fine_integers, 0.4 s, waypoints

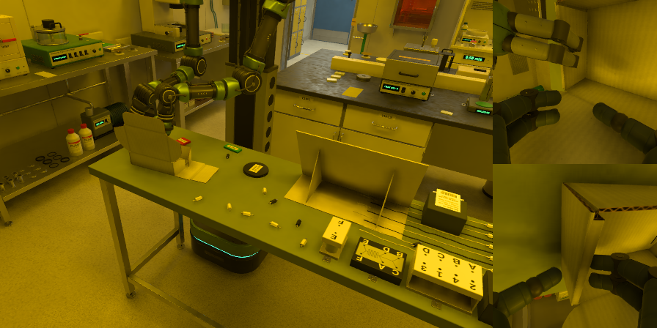R 515 -190 899, 34 38 -86, -31 91 28, 27, tips 0 -22 128, 12 22 130, -12 22 131. L 541 -119 960, 21 -65 -74, 1 75 -66, 34, tips 0 28 131, 12 -23 130, -12 -23 130. Base. Camera 1391 813 1608, -75 -41 -52, -50 87 4
51495,-18994,89855,-3501,26756,4829,2716,0,-2234,12828,1152,2208,13029,-1151,2178,13065,54077,-11892,96001,-906,27520,-10347,3386,0,2813,13052,1152,-2259,13040,-1151,-2306,13047,0,0,0

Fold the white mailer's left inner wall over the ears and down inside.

51100,-15938,94942,-1560,27915,5468,3078,0,-2477,12963,1152,2267,13049,-1152,2250,13082,50931,-2430,94418,-1424,28396,-9584,3157,0,2413,12952,1151,-2359,13040,-1151,-2406,13047,-6,-22,-3
